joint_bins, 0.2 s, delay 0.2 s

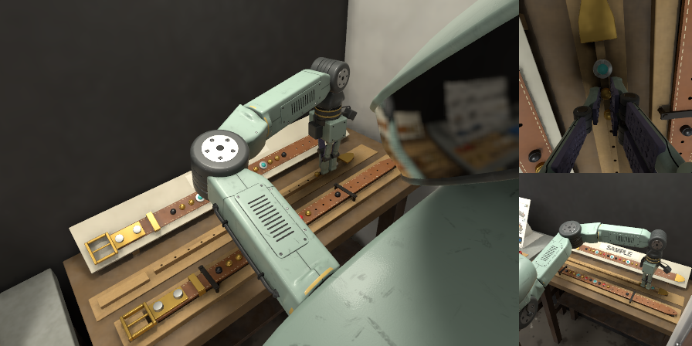R joints -5 107 88 86 73 93 16, 661 -352 22, 0 0 -100, -99 13 0, 11. Torso joints 580. Base. Camera 139 205 576, 67 -44 -60, -60 -80 -8

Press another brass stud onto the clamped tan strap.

127 132 124 128 125 132 128 1 128 128 128 128
